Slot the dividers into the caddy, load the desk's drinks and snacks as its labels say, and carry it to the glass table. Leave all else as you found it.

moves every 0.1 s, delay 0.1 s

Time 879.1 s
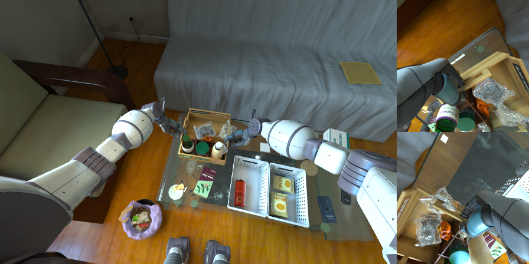C560 R541739374415551515550586491003t521553651i529576654m506578654e613619281 L480741385587546481545411490004t522451652i529427653m506425653e418639293 E508560

hold
hold
hold
hold
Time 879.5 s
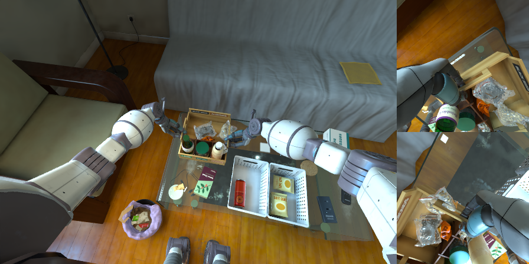C560 R541739374415551515550586491003t521553651i529576654m506578654e613619282 L480740386587546481545411490004t521451652i529427653m506425653e418639293 E508560

hold
R504499501 L496500501
R504501502501501502500 L496502502
R504502503 L496504502500498500500t502476490m500510497
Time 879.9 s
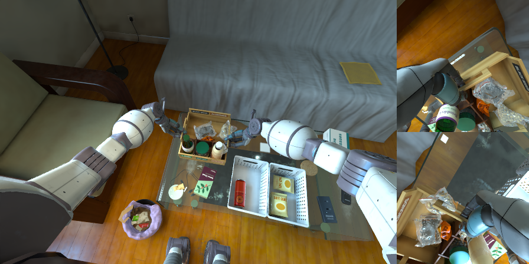C560 R542740375415550515550586491003t521553651i529576654m505578654e612620282 L480741386587546481545411490004t522451652i529427653m506425652e419638294 E508560

R504502503500501503500 L496505502
R504502503 L496505502
R504503502501501502500t502526487i500479491m501489496 L497505501500498500500
R504503502 L497506501t501474489m501507498
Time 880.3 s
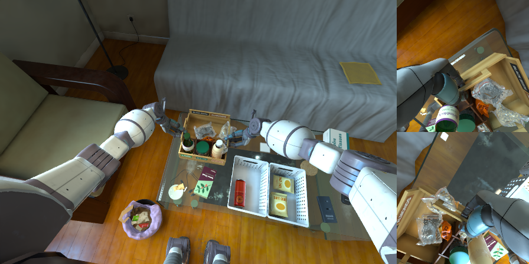C560 R542742376414549515548587491003t522553651i529575654m505577653e609621283 L480743388586547482546412491004t522452652i528428653m505427652e421638296 E508560

R504505503501501502500 L497507501501498500500
R503505503 L497507502
R503504503t503529486i500482493m501493499 Lt501471488i501516493m501504500
hold
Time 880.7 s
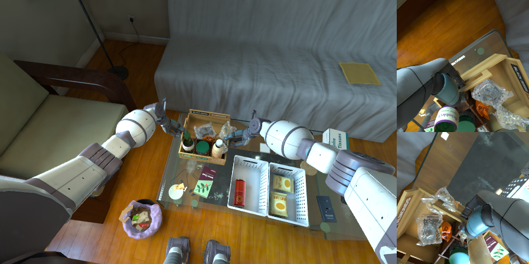C560 R542743378414548515548587491002t521550651i529572653m506574652e608622284 L480744389586548483547412490002t521454653i529432652m505431650e422638298 E508560

L497504501t504467485i500512495m501503500
hold
Rt502530486i500485494m501495500
hold
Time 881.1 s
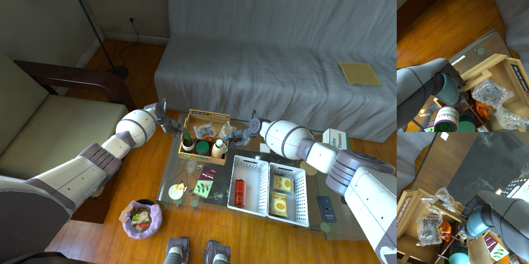C560 R542743377414549515548587491002t521550652i530572653m506574652e608622284 L480744389586548483547412490002t522454652i529431652m506431650e422638297 E508560

hold
R502504503t501523490i499488496m500497500 L497505501t503475490i500510496
R503503503502501502500t500508497i500496499m500499500 L497504501t501491498i500503499m500501500
R503502502t501500500i500501500m500501500 L497503501t500501500i500499500m500499500
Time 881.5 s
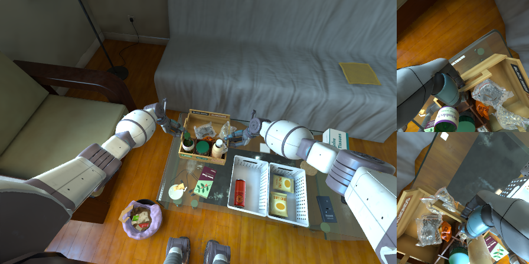C560 R542743377414549515548587491003t521549652i530572653m506573652e608622284 L480744389586548483547412490003t522455653i529431652m506431650e422638297 E508560

R502501501502501502500t501500500 L496502500
R502499501t500501500i500501500m500503501 L497500500t500499499i500499500m500498500
R502498500502500501500t500501499i500501500 L497498500t500498499i500499500m500497501
R501497499t500500499i500503500m500505501 L497497499501500500500t500500499i500497500m500495501
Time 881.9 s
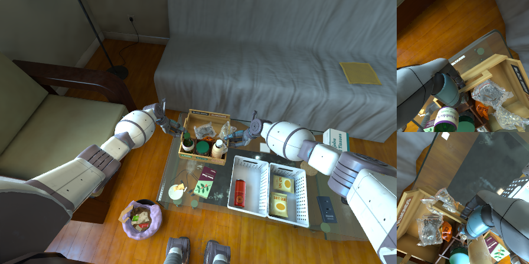C560 R543742377413547516546588492009t521546653i530575654m505576652e609622282 L480744388587547484546412491007t521457653i529429652m506430650e421638295 E508560

R501498498t501492500i500508500m500509501 L497497499t500508500i500490501m500489502
R501498498501500500500t501483500i500514500m501515501 L497498499t500515500i501483502m500483503
R502498498t500485501i499514500m501515501 L497498498t500511501i501483502m500482503
R508496497t500492501i500506501 L492496499i501493501m500493502
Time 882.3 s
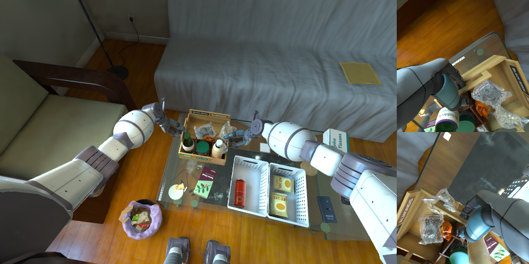C560 R543741377413547517546588494036t521532652i530588654m506589653e611622281 L479742388587547484546412490035t521469653i529413654m506415653e419638294 E508560

R515492497i500499501m500507502e515493497 L485492502i500500501m500495502
R519489497i500496501m499498501e518490496 L481489505i500503500m500502500
R519488497i500497500m499494500e517491495 L480489504i500503500m500503500
R519489497m500493500e516493494 L481490504
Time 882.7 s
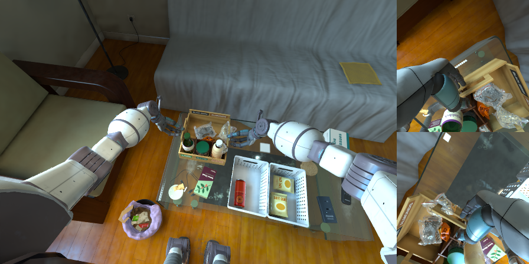C560 R550737375413547517546588494038t521530653i530587655m506592655e617618279 L472738389587547484546412490037t521470653i530413655m506412654e414637293 E508560

R520488496m500495500 L480488503i500501500
R517479493t500499500 L481479500
R514468489 L483468495
R509459485 L485459489e462493482
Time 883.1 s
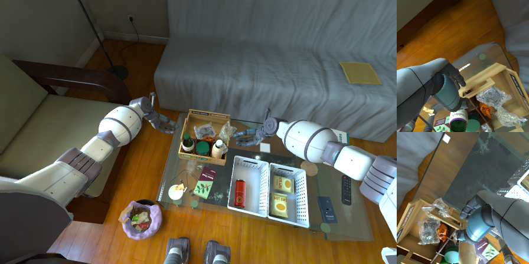C560 R557729372413547517547588494036t521530653i530586655m506587655e627613274 L464730389586548484547412490036t521470653i530414655m506414654e405636290 E508560

R505456481 L488455485
R504454481e533472485 L489454484
R504454481e531471485 L490454485
R504455481 L489454485
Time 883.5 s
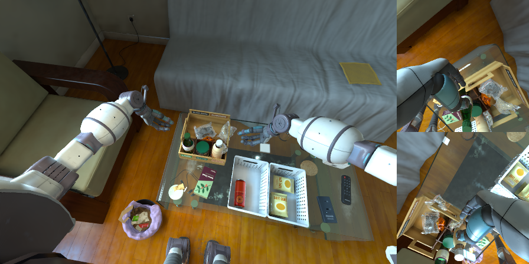C560 R560710365414547518547588494037t521529653i530586655m506587655e641601267 L460711383586548485547412490036t521470653i530414655m506414654e390632282 E508560

R504454482 L490453485
R503454481 L490454484
R503453482 L490453485
R503453482e521473484 L489453485
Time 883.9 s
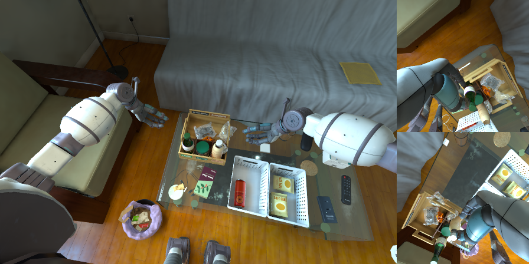C560 R561691357414547518547588494037t521529653i530586655m506587655e651591259 L455692377586548485547412490036t521470653i530414655m506414654e378627276 E508560

R503457483 L490456486
R502472490 L494472491
R501490496
L500500500
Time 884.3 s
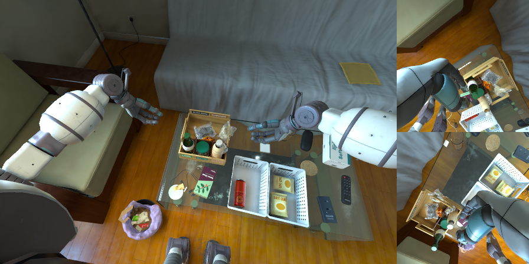C560 R562679353413547517546588494037t521529653i530586655m506587655e657584255 L453680373586548484547412490036t521470653i530414655m506414654e371623273 E508560

L500500502500501500500
R500500501
hold
hold
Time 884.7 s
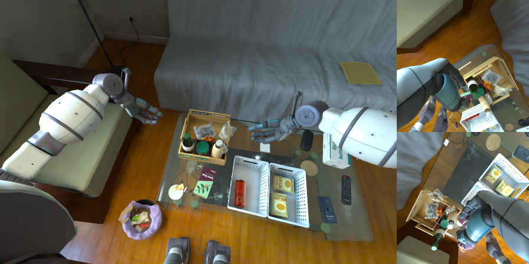C560 R562679353413546517546589494037t521529653i530586655m506587655e657584255 L452680373586548484547412490036t521470653i530414655m506414654e371623273 E508560

hold
hold
hold
hold
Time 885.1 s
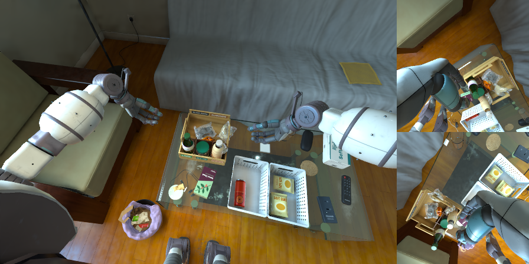C560 R562679353413546517546589494037t521529653i530586655m506587655e656584254 L453680373586548484547412490036t521470653i530414655m506414654e371623273 E508560

hold
hold
hold
hold
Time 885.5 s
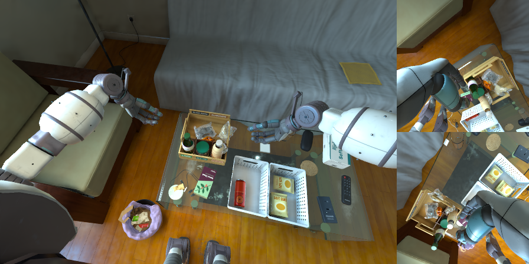C560 R562679353413546517546589494037t521529653i530586655m506587655e656584255 L453680373586548484547412490036t521470653i530414655m506414654e371623273 E508560

hold
hold
hold
hold
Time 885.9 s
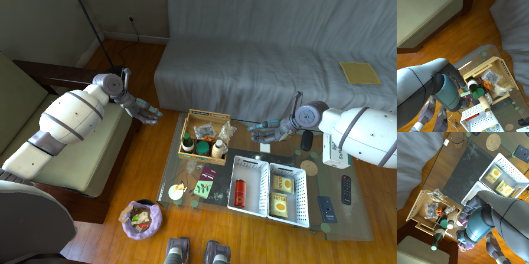C560 R562679353413546517546589494037t521529653i530586655m506587655e656584255 L453680373586548484547412490036t521470653i530414655m506414654e371623273 E508560

done
